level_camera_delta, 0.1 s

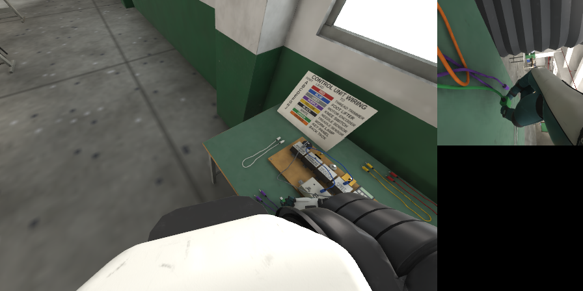R 314 734 147, -39 76 53, -90 -19 -40, 4, tips 15 34 124, 16 60 126, 7 45 63, -10 43 56, -22 42 51. Base. Head -12 57. Camera 781, 0 84 54, 100 0 0

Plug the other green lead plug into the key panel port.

R506491487488512511496t501510497i502490497m500499500r500500500l501499500 B500500500
